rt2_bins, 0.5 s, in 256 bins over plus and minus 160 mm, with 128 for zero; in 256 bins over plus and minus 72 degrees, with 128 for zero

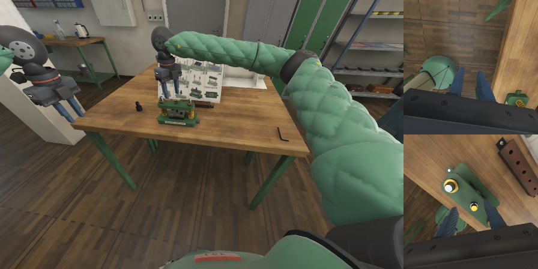R 762 -6 1015, 0 0 -100, 59 -80 0, 54. L 623 339 1031, 0 0 -100, 86 -50 0, 26. Camera 143 -16 1314, 71 -16 -69, -21 -98 0

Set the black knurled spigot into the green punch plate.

0 177 199 126 128 128 164 130 129 128 128 128 128 128 195
